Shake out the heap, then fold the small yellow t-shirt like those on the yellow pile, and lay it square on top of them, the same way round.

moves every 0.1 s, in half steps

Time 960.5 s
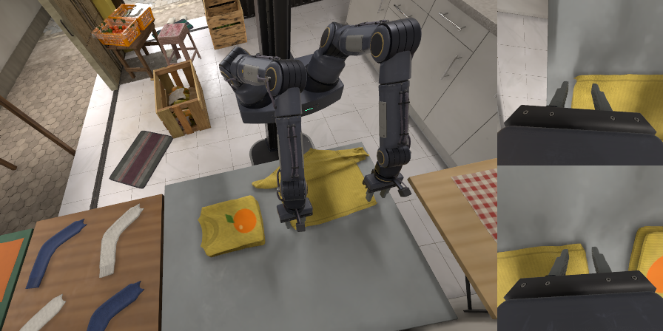C558 R509723314503599483402500478044e505611382 L584723337503599483402500479044e575603397

R503538503 L500540504
R502532504 L499532503
R498526501 L498524501
R499522503 L498520501
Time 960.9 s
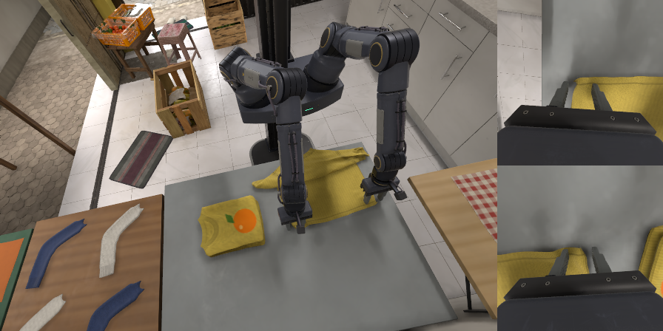C558 R509730314504599483402500478044e505616380 L584730338503599483402500479044e575608394

R499512503 L498514501
R499510503
L501508502
hold
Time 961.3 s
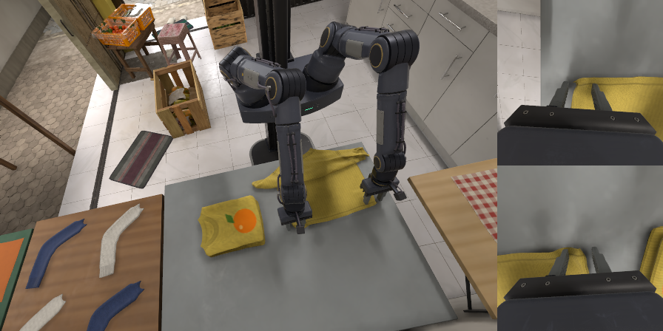C558 R509730314504598483402501478044e504617380 L584730338503598483402499479044e576610394

hold
R499510503501502502495 L501506502501500497495
R499508503
R499506503499500503490 L499506503499500498489
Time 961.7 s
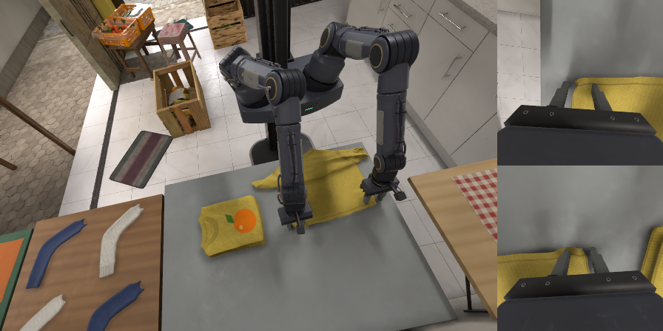C558 R510730314505599483402501479034e504617380 L584730337503598483402499479041e576610394

L499504503
R495504502499500503493 L502504504501500497493
hold
hold
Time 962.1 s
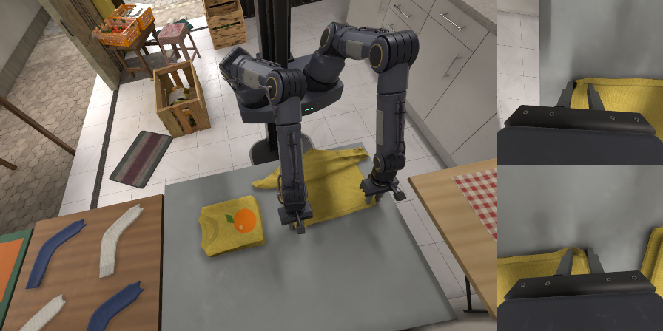C558 R509730314504598483402501479028e505617380 L584730337503598483402499479027e576609394

hold
R495504502501500502494 L503504503501500497495
hold
hold
hold
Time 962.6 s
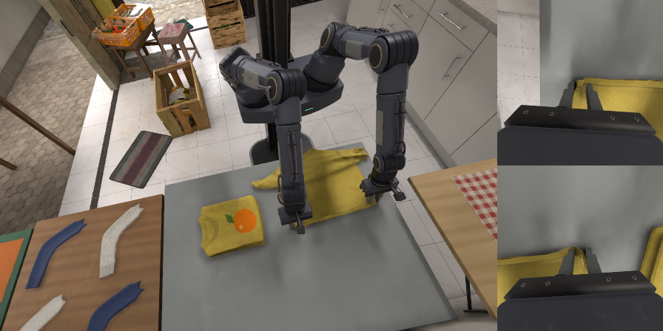C558 R509730314504598483402501479022e505617380 L584730337503598483402500479023e575609394

R497504503498500501494 L502504504500500500493
hold
R496504502501500502500
hold
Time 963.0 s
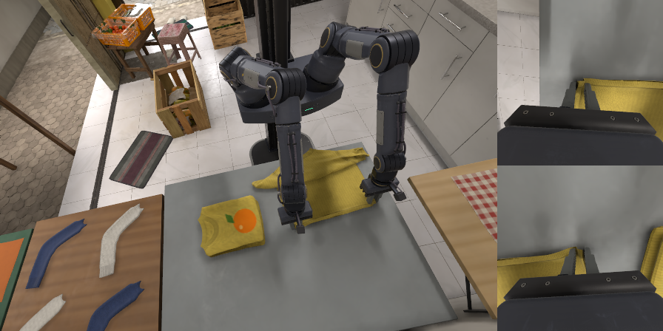C558 R509730314504598483402501479016e505617380 L584730337503598483402499479016e576609394

R495504502501500502494 L502502505501500497495
hold
hold
hold
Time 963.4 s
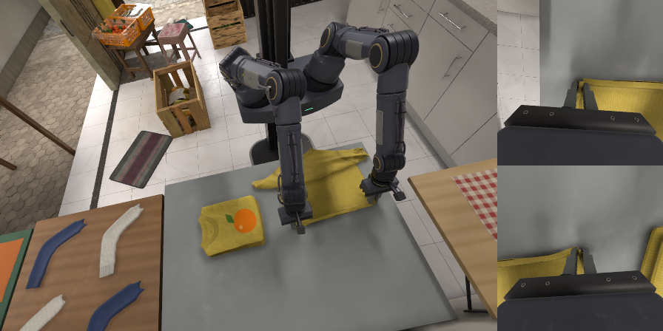C558 R509730314504598483402501479011e505617380 L584730337503598483402499479011e576609394

R495504502499500503497 L503502503500500500496
R495504502499500503497
hold
R495504502500500500500 L502502504501500497500
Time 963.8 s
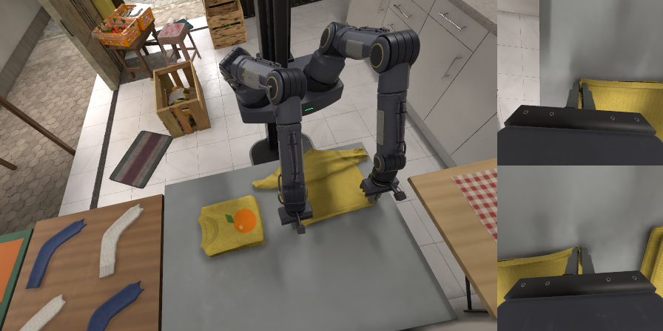C558 R509730314504598483402500479006e505617380 L584730337502598482402499479005e576609394

R495504502500500500495
hold
R497504503 L503502503499500498495
hold
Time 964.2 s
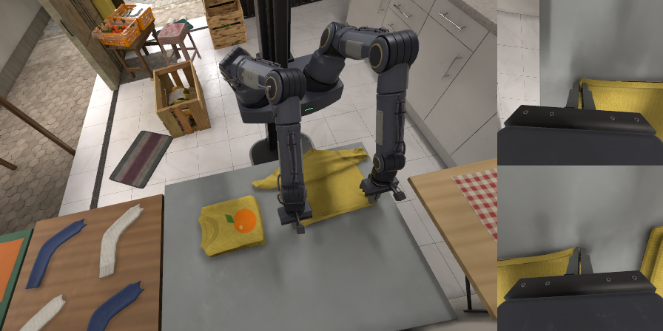C558 R509730314505598483402501479002e504616380 L584730337503598482402499479005e575609394

hold
L502502504502500499500
hold
hold
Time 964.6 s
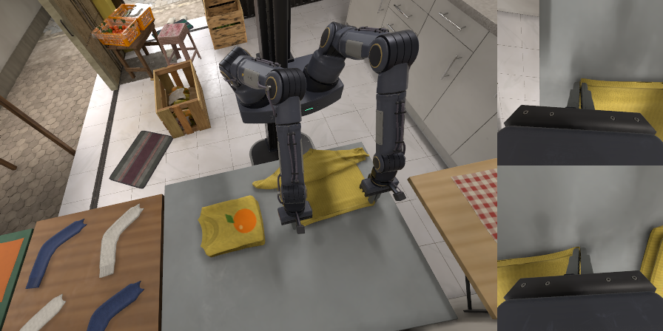C558 R509730314504598483402501479002e504616380 L584730337503598483402499479003e575609394

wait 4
R496496502 L503496501
R497488499 L504488498499500498500
R499482494498500501500 L504478489497500499500
R501478488496500500500 L503474483495500498500
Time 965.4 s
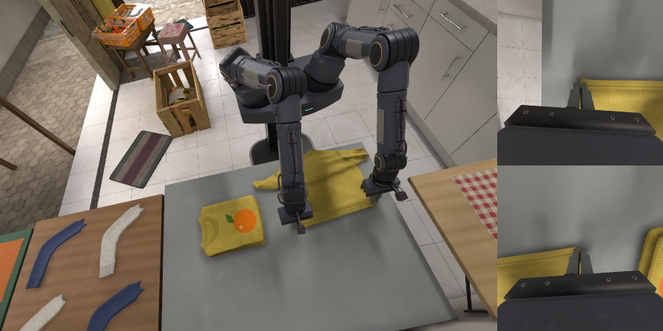C558 R509728314504598482402500479002e505615380 L584728336503598482402499479003e575608394

R502484484491500500500 L503482477492500497500
R501492478488500499500 L502492471490500498500
R500498471488500497500 L502498464490500498500
R501498467488500497500 L503498457488500497500
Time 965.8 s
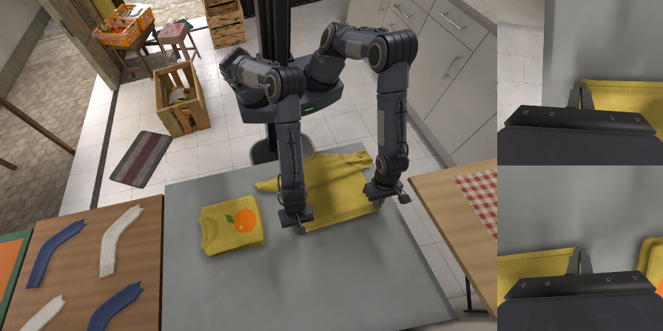C558 R510726308506597475402500479002e504615380 L585726329505597475402500479003e575609394

R502498460488500497500 L503498453488500497500
R502498455488500497500 L505498447488500497500
R501498449488500497500 L506498440488500497500
R502498445487500499500 L506500434486500498500
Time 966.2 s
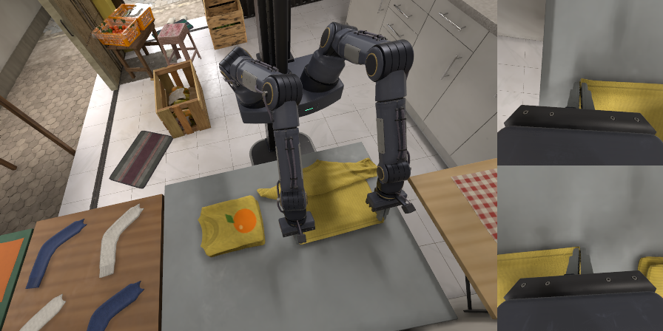C558 R510726298508594467402501479002e502619378 L586726317507594467402500479003e574614392

R499500439487500499500 L504498430486500498500
R501500438488500497500 L506498430488500497500
R498500446490500498500e491544484 L505498438489500496500
R499498459492500497500e495538489 L505500452492500497500
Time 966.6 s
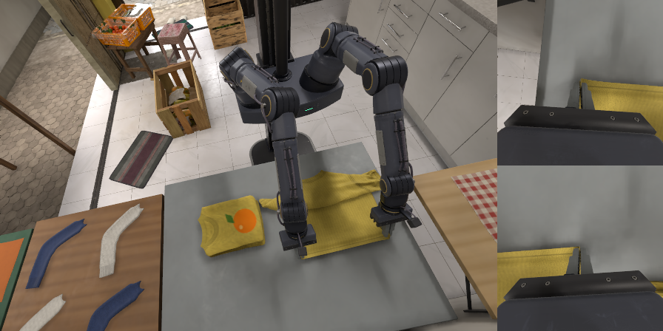C558 R511727286509591460402500479002e500627374 L587726303509591460402500479003e573623388

R501498478e497526493 L502498475
R499498494
R498496501498500501500
hold
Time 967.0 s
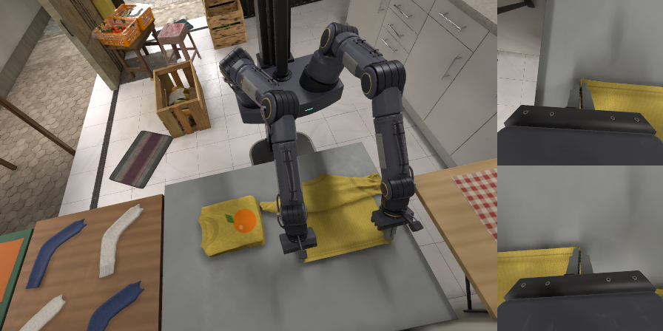C558 R511726284509591459402500479002e500629374 L587726301509591459402500479003e573626388

R499498503
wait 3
R498504501 L501504502
R497510499 L503510501
R495514498 L503514501
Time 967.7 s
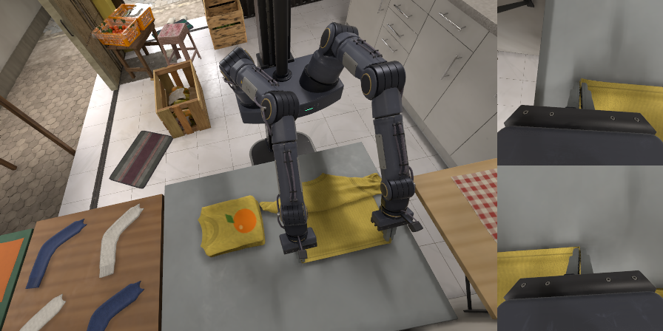C558 R511728284509591459402500479002e500630373 L587728301509591459402500479003e573627387

R496512500 L503512501
R498508501 L503508501
hold
hold
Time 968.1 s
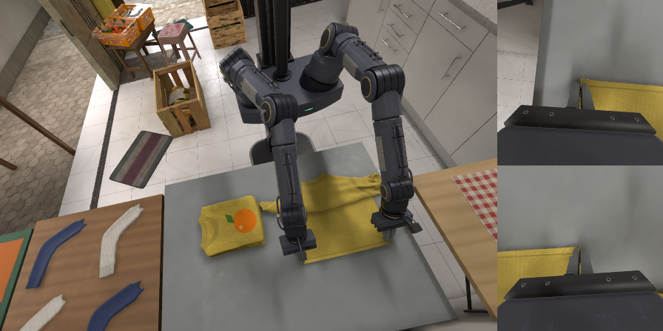C558 R511729284509591459402500479002e499632373 L587729300509591459402500479003e573629387

hold
R497498503500500500527 L501498502500498500527
hold
R498500501
hold
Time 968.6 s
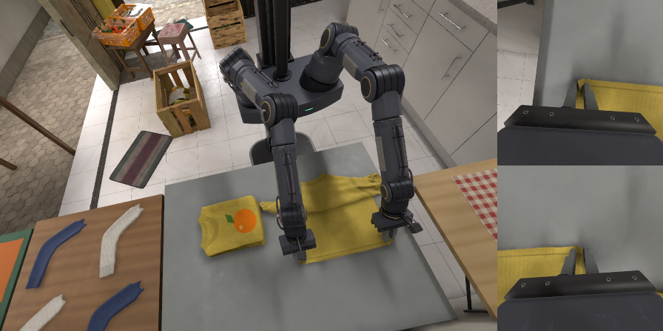C558 R510730284509591459402500479023e499632373 L588729300509591459402500478019e573629387

hold
hold
hold
hold
R498480505503500501504 L501480506500502500503
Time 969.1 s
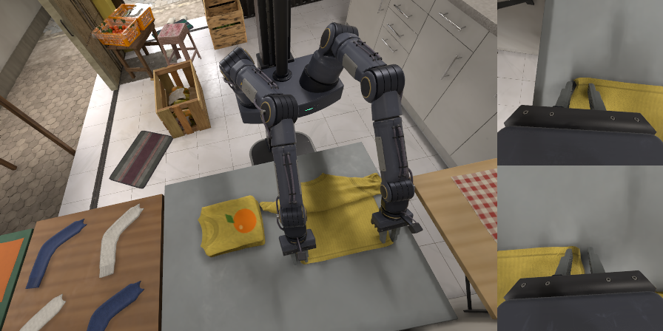C558 R510729284509591459402500479029e499632373 L588729300509591459402500478030e573629387

R493460510503500503510 L502460510503500501510
R490440513505500502500 L503440516507500501500
R487434519507498501511 L502434523509502500500
R486442522507486506500 L499444527510514498500
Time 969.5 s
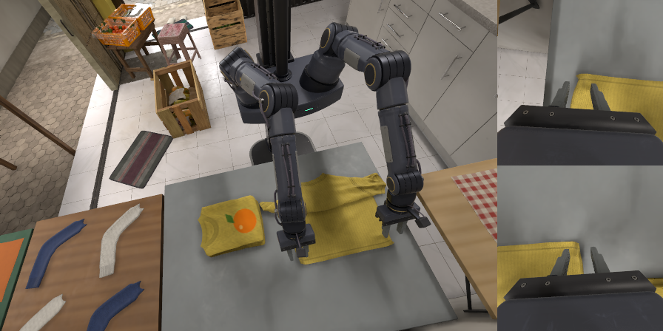C558 R508718286508592463403500477040e499623375 L588718304508592463402500480040e574620389

R488458527507474510500 L498460529508526494500
R489472534505468511500 L498472534509532491500
R488474538505466511500 L494472540509534491500
R486474543505464511500 L492474545509536491500
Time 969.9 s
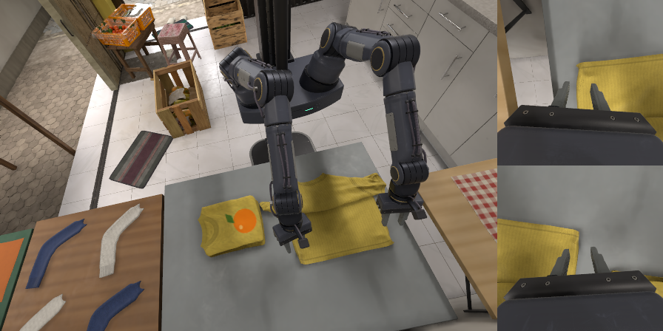C558 R506712293509594468410493456040e496614377 L587712311505594467400506503040e577612393

R488476547506464513503 L491476548509536490503
R487480550504464514500 L491480550509534490500
R487482550503466512500 L489482549509534491500
R485484550505466511500e495466518 L490484552509534491500
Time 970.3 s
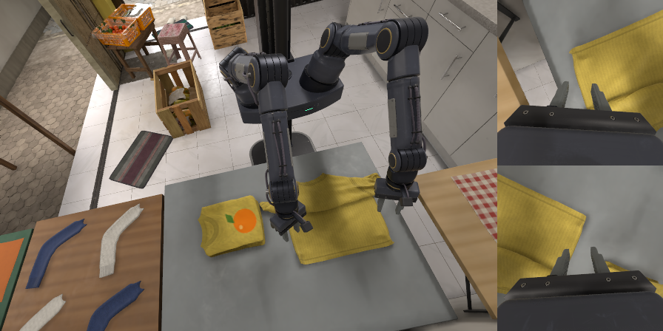C558 R503708303508596473425488435043e493604380 L586708320504596472405512528043e579603398

R485486550505466511504e497470517 L490488552509534491500
R488490551506466513500e494472516 L490490551509534491500
R485492550506466513500e489474516 L490492551509534491500
R489494549505466511500 L489494549509534491500
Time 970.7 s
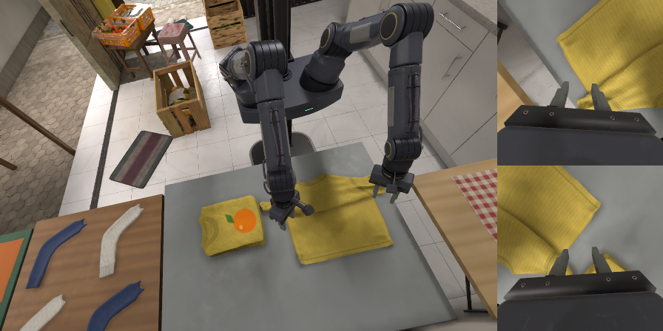C558 R501706313506597478445485418044e492598384 L584706331504597477416515551043e581597402

R489496549504466509500 L489496549509536491500
R491498548506466508500 L488498547508536494500
R491500548508464508500 L488500547509534496500
R492500547507464506500 L486500548510534498500
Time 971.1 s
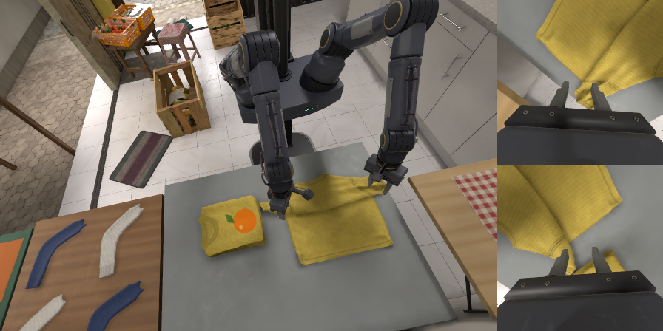C558 R499706323505599484469486406044e489593387 L581706340503598483432515572043e583593406

R492500547507464506500 L484498547508536499500e510490513
R495500548507464506500 L483500545508536499500e509490511
R495500548507464506500 L483500545508536499500e509492509
R495502548507466506500 L483502545510536498500
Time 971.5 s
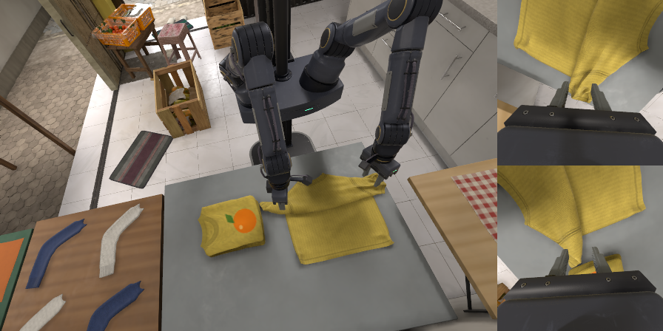C558 R498706332504599490494490401044e485589389 L578706349500599488453510588043e585590409

R495502548507466506500 L482502548510536498500
R498502549507464506500 L481502546510536498500
R500504548509464505500 L482502543508534499500
R500504550509464505500 L480506544508534499500
